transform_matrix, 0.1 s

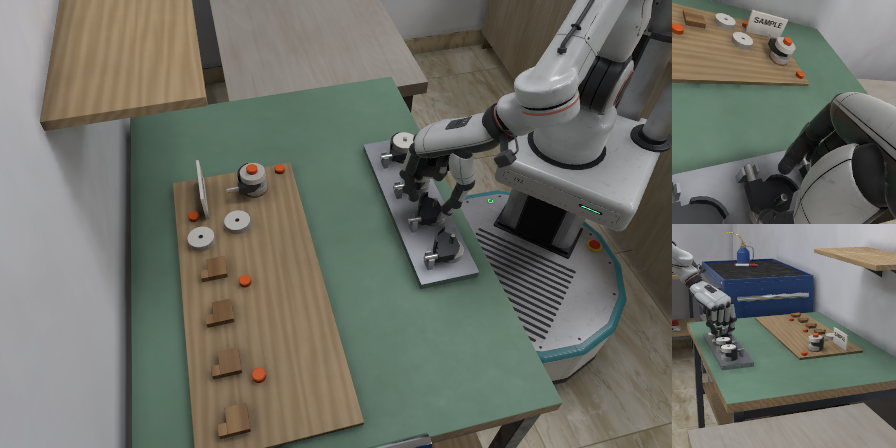R 448 -155 69, 12 1 -99, 6 -100 0, 29, tips 21 32 176, 21 100 178, 9 64 89, -15 61 79, -32 60 72. Base. Camera 1125 85 827, -53 -36 -77, -55 84 -1
matrix: 0.992 0.056 0.117 0.448 0.055 -0.998 0.010 -0.155 0.118 -0.003 -0.993 0.069; gripper: 0.029; thumb: 0.021 0.032 0.176; index: 0.021 0.100 0.178; middle: 0.009 0.064 0.089; ring: -0.015 0.061 0.079; little: -0.032 0.060 0.072
base: 0.000 0.000 0.000

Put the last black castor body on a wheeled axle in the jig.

matrix: 0.986 0.125 0.109 0.461 0.125 -0.992 0.013 -0.172 0.110 0.001 -0.994 0.097; gripper: 0.037; thumb: 0.021 0.026 0.176; index: 0.021 0.106 0.178; middle: 0.009 0.063 0.097; ring: -0.015 0.059 0.084; little: -0.032 0.058 0.075
